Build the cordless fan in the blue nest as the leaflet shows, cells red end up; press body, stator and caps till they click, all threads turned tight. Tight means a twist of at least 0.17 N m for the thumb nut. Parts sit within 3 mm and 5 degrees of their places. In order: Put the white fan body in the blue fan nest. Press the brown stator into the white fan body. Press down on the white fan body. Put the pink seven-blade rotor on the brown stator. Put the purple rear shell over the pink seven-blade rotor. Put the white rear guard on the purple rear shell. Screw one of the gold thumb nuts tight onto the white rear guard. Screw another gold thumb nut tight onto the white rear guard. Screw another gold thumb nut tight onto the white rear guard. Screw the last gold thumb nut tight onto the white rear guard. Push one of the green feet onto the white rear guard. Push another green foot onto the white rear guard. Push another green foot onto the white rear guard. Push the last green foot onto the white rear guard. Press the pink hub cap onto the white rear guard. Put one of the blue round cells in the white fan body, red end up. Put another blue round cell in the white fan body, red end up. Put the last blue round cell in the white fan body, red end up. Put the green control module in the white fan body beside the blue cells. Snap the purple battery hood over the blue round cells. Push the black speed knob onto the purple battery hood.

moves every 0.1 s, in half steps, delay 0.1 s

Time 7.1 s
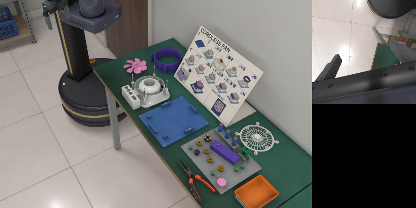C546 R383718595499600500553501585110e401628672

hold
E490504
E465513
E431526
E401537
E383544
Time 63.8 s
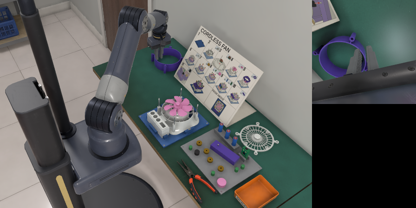C546 R507761587501600500416501446014e481667514

R488518540
R495510518
hold
hold
hold
hold
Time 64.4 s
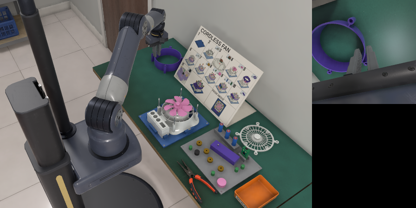C546 R506764592500600500417500444014e481673518

hold
R499496497
hold
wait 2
R501516496
R501532496
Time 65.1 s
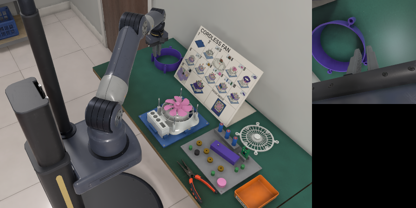C546 R506765592500600500417500444014e481673518

R501540496
R502536497503502499500
R502534497
R499526497500500500500
R499514497
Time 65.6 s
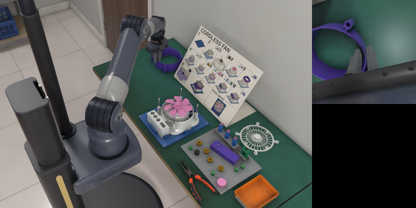C546 R506775592500600500417500445014e482677520

R498504499
hold
R499498497500500500486
hold
hold
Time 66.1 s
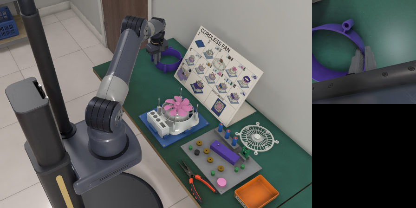C546 R506776592500600500417500445003e482678520

hold
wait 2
R498486499
R499470497
R495452492
R489438483
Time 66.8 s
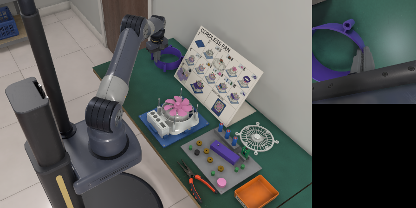C546 R506770591500600500417500445003e481675519

R475428462
R462426442
R454430427
R452438419
R458452411
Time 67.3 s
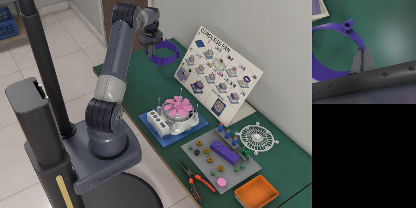C546 R496752576501600501417501445003e474653505

R463464402500502500500
R469474397
R473480392
R477484392
R481484393
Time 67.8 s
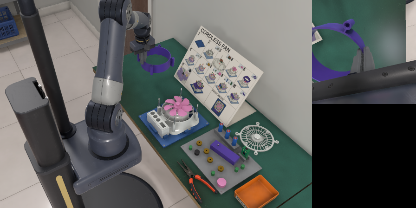C546 R487745549501600501416501446003e468636483

R491484392
R505486393
R519486393
R531486396
R543490401
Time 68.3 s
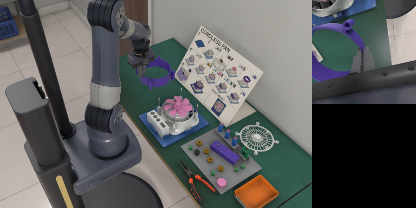C546 R490742520500600501416501446003e464628461

R552494402498502499500
R558496407
R564496413
R567498419
R565500425
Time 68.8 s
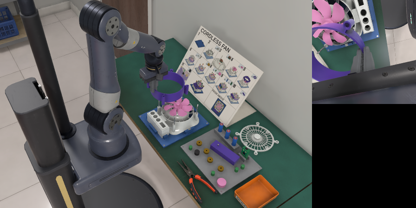C546 R505741495500600501416500446003e463626449

R553506444
R537512465
R521510483
R509504494500500500500
hold
